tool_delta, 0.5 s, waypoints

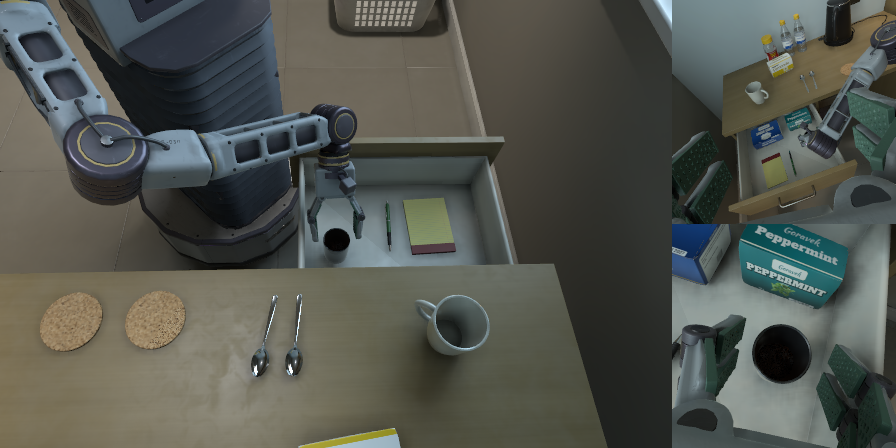R 21 813 409, 5 78 -62, -100 -1 -9, 80. L 76 277 703, -6 52 -85, -100 2 8, 112. Camera 908, 2 89 46, 100 -3 0

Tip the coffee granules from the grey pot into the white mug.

R483499550500498499500 L500501500500500500500
